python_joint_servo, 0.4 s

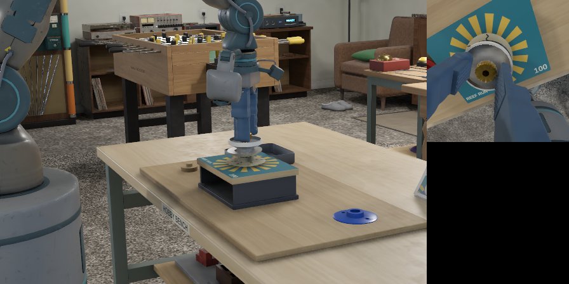R joints 3 23 112 0 46 -140, 520 -24 145, -1 0 -100, -67 -74 1, 35. Torso joints 145. Camera -70 -1352 460, 36 91 -22, 93 -37 -4
arm.servo_j([0.046, 0.401, 1.947, -0.006, 0.799, -2.450])
arm.gripper.move(0.035)
torso.move(0.145)

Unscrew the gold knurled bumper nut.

arm.servo_j([0.023, 0.385, 1.963, 0.000, 0.797, -1.462])
